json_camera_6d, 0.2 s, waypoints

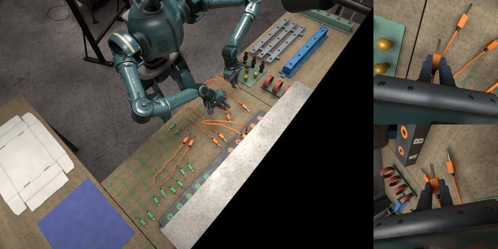R 207 -92 1240, 70 33 63, -70 49 52, 15. L 269 -222 1322, 27 65 71, -61 69 -39, 15. Base. Camera 1134, -9 -50 -86
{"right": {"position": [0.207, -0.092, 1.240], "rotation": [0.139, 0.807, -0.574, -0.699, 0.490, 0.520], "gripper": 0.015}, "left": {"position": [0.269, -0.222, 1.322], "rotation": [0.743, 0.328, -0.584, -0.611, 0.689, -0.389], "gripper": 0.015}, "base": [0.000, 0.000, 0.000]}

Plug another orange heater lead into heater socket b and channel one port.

{"right": {"position": [0.206, -0.093, 1.229], "rotation": [0.060, 0.935, -0.350, -0.684, 0.294, 0.668], "gripper": 0.000}, "left": {"position": [0.230, -0.273, 1.296], "rotation": [0.814, 0.466, -0.348, -0.581, 0.672, -0.460], "gripper": 0.000}, "base": [0.000, 0.000, 0.000]}
